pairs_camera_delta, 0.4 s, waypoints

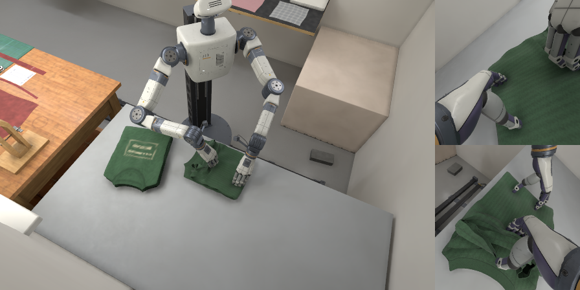R -57 66 1457, -20 38 90, 88 48 -1, 71, tips 15 4 124, 21 90 126, 4 90 125, -13 90 121, -28 91 108. L 114 154 1429, -12 51 85, 43 -75 51, 96, tips 15 9 123, 21 -106 124, 4 -106 125, -12 -107 121, -28 -103 103. Base. Camera 1299, 4 -54 -84

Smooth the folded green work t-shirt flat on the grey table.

R: position x=-25 y=-9 z=+6 rotation rx=-0.2 ry=+0.1 rz=+0.6 grip=-1 thumb thumb_x=+0 thumb_y=+0 thumb_z=+0 index index_x=+0 index_y=-1 index_z=-1 middle middle_x=+0 middle_y=+0 middle_z=+0 ring ring_x=+0 ring_y=+0 ring_z=+0 little little_x=+0 little_y=+1 little_z=+0 | L: position x=+0 y=+2 z=+4 rotation rx=+0.4 ry=+0.1 rz=-0.1 thumb thumb_x=-1 thumb_y=-1 thumb_z=+0 index index_x=-1 index_y=+1 index_z=+0 middle middle_x=-1 middle_y=+1 middle_z=+0 ring ring_x=+0 ring_y=+0 ring_z=+0 little little_x=+0 little_y=-2 little_z=+0 | base forward=+0 left=+0 turn_left=+0.0
